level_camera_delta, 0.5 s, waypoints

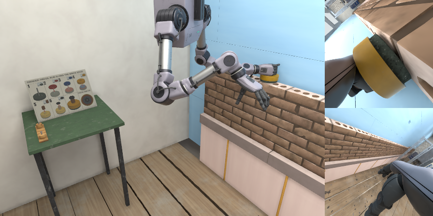R 376 448 927, 3 100 -3, 88 -4 -48, 96, tips 15 -12 123, 26 105 124, 5 106 125, -16 106 122, -40 102 103. L 764 504 1573, 79 5 61, -61 -2 79, 0, tips 15 -51 118, 21 -58 125, 5 -37 117, -11 -46 119, -34 -77 109. Base. Camera 1607, -2 44 90, 100 4 0

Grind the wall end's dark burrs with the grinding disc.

R500500501 L499501502498499499552t500549504i502482500m500466508r498476502l497483499 B500500501
